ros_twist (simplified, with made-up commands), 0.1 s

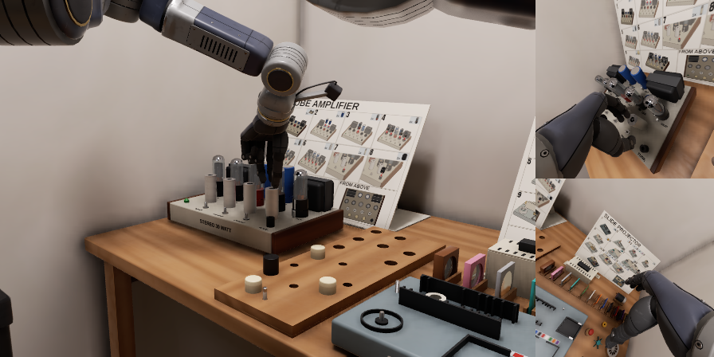R 481 -313 331, 0 0 -100, 100 0 0, 96, tips 15 -12 123, 21 106 124, 4 106 125, -13 107 122, -28 104 102. L 540 287 135, 0 0 -100, -48 -88 0, 33, tips 15 -22 124, 24 -70 125, 6 -71 125, -10 -40 65, -21 -40 59. Base. Camera -147 -355 342, 71 67 -22, 69 -73 0

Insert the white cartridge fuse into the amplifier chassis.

right_twist: {linear: {x: 0.000, y: 0.000, z: 0.000}, angular: {x: 0.00, y: 0.00, z: 0.00}}
right_gripper: {position: 0.096}
right_thumb: {thumb_x: 0.000, thumb_y: 0.000, thumb_z: 0.000}
right_index: {index_x: 0.000, index_y: 0.000, index_z: 0.000}
right_middle: {middle_x: 0.000, middle_y: 0.000, middle_z: 0.000}
right_ring: {ring_x: 0.000, ring_y: 0.000, ring_z: 0.000}
right_little: {little_x: 0.000, little_y: 0.000, little_z: 0.000}
left_twist: {linear: {x: -0.014, y: -0.004, z: -0.005}, angular: {x: 0.01, y: 0.00, z: -0.08}}
left_gripper: {position: 0.034}
left_thumb: {thumb_x: 0.000, thumb_y: 0.000, thumb_z: 0.000}
left_index: {index_x: 0.000, index_y: 0.000, index_z: 0.000}
left_middle: {middle_x: 0.000, middle_y: 0.000, middle_z: 0.000}
left_ring: {ring_x: 0.000, ring_y: 0.000, ring_z: 0.000}
left_little: {little_x: -0.004, little_y: 0.011, little_z: 0.005}
cmd_vel: {linear: {x: 0.000, y: 0.000}, angular: {z: 0.00}}
